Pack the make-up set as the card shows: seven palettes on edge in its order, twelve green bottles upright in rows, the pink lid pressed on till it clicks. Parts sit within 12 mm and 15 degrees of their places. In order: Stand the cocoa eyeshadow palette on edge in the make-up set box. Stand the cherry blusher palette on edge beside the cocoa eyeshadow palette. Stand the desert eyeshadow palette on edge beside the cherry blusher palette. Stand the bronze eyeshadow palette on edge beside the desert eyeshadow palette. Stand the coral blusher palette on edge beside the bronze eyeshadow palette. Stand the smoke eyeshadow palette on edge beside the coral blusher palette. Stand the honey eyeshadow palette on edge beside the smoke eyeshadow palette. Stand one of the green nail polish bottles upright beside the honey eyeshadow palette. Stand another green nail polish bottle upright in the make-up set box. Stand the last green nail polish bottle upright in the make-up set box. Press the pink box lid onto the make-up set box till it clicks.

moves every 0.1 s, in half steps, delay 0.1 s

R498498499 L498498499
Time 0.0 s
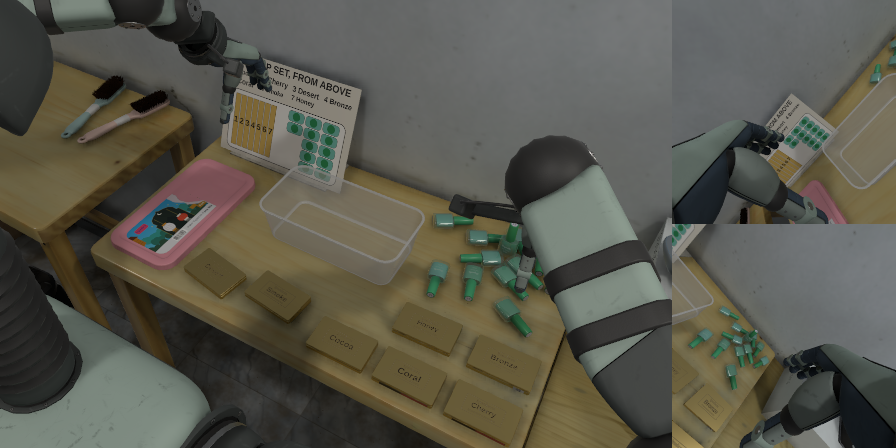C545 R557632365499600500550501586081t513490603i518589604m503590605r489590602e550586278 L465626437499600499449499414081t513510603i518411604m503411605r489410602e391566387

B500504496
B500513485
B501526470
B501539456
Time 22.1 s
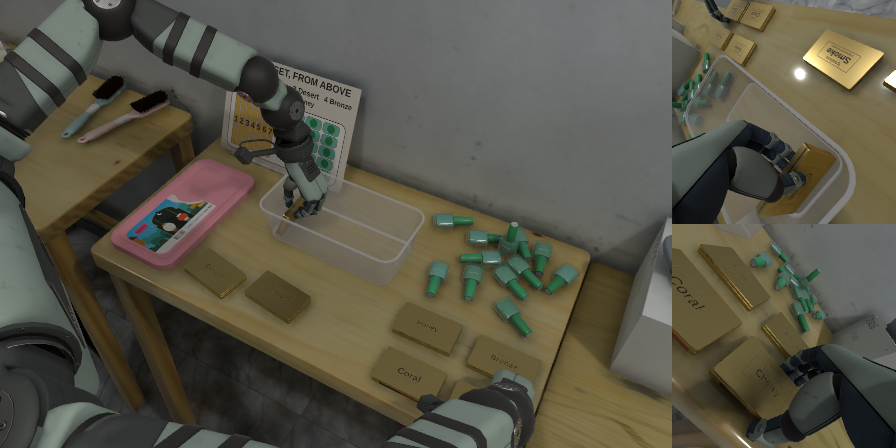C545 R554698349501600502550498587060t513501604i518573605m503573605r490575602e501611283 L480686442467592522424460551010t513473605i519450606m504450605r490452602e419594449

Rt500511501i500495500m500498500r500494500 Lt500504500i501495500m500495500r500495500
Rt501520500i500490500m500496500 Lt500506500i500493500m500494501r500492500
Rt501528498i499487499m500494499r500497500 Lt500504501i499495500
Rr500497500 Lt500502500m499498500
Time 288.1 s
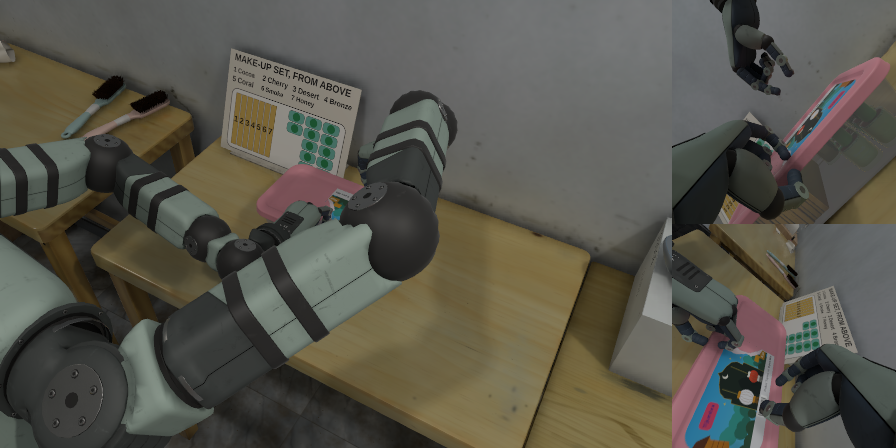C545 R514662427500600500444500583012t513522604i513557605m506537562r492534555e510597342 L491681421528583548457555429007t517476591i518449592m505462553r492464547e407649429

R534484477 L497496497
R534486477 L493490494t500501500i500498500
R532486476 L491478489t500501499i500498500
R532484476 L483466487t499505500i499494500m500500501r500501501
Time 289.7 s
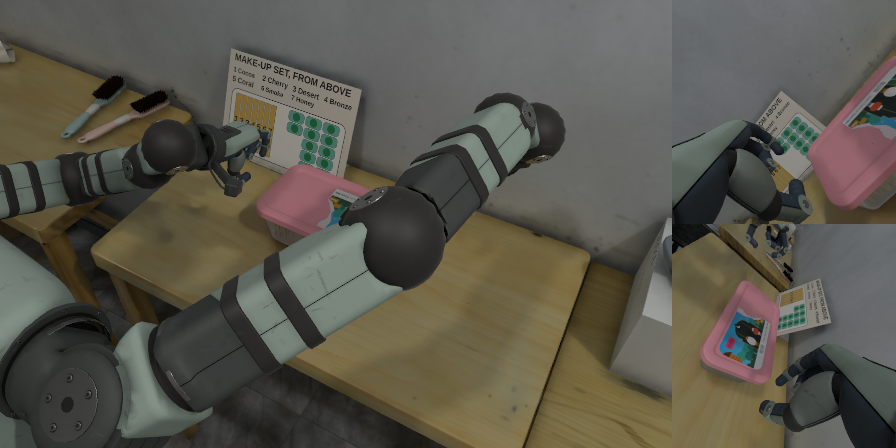C545 R541652410500600500444500583012t513522604i513557605m506537562r492534555e511595337 L466655433516595527451532419021t514485591i514437591m505464562r492466555e391660433

hold
hold
hold
hold
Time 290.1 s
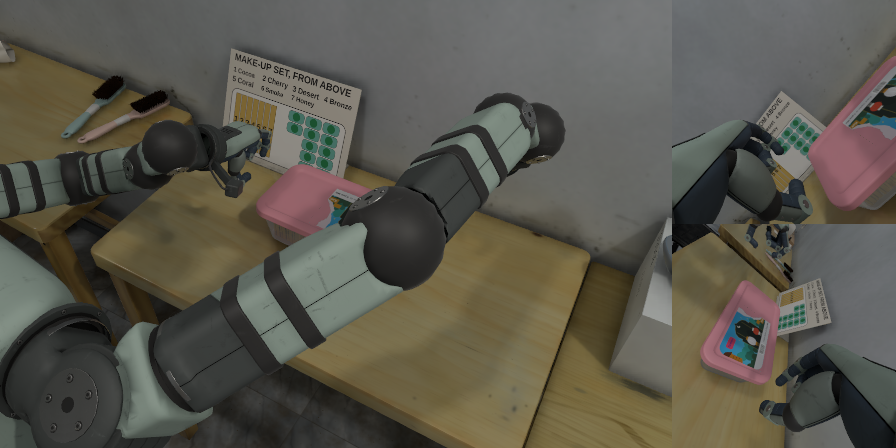C545 R541652410500600500444500583012t513522604i513557605m506537562r492534555e511595337 L467655433516595528451532419021t514485591i514437591m505464562r492466555e391660434

hold
hold
hold
hold
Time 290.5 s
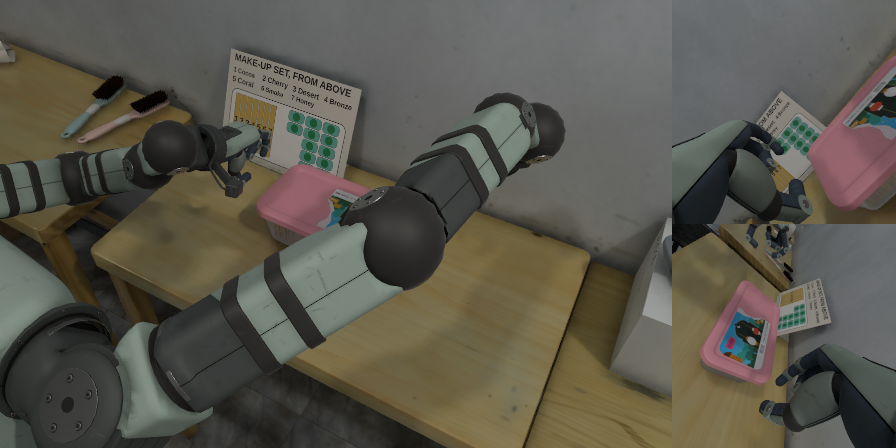C545 R541652410500600500444500583012t513522604i513557605m506537562r492534555e511595337 L467655433516595528451532419021t514485591i514437591m505464562r492466555e391660434

done
